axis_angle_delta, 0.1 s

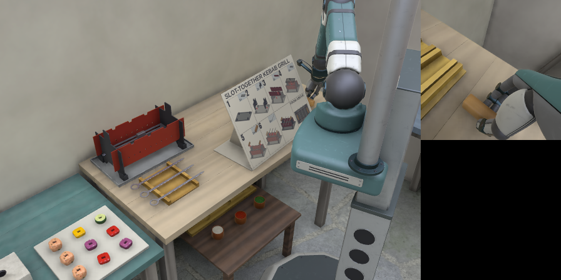R 311 -536 44, 35 24 -91, -23 -92 -33, 19, tips 15 28 124, 21 62 125, 4 62 125. Base. Camera -146 1130 1042, 40 -70 -59, -88 -48 -2

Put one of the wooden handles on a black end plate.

position: 1.2 0.2 4.5; rotation: 0.60 -0.40 0.69 0.4; gripper: 0.4; thumb: 0.1 0.6 -0.2; index: 0.0 -0.5 -0.1; middle: 0.0 -0.1 0.0
base: 0.0 0.0 0.0
